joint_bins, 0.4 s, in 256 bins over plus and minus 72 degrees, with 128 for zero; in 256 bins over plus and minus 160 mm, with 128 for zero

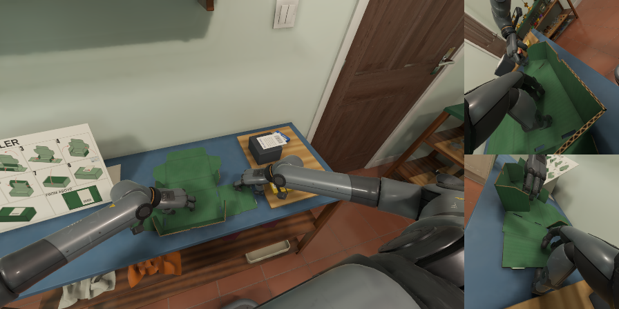R joints 10 67 -42 109 75 -28 -27, 489 -242 783, 9 9 -99, 61 78 13, 29, tips 17 16 108, 27 78 109, 6 44 75, -13 40 67. L joints 42 47 -69 104 72 -39 -40, 499 23 800, 19 -4 -98, 5 100 -3, 46, tips 16 -18 123, 27 -83 124, 6 -77 124, -13 -40 64. Torso joints 693. Base. Camera 120 -29 1448, 64 -25 -73, -37 -93 0

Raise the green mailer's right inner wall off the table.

128 127 128 129 124 127 131 77 129 128 129 128 128 128 128 128 128 128 128 128 128 128 128 128 128 128 128 116 128 128 128 128 128 128 128 128 128 128 127 127 128 128 128 128
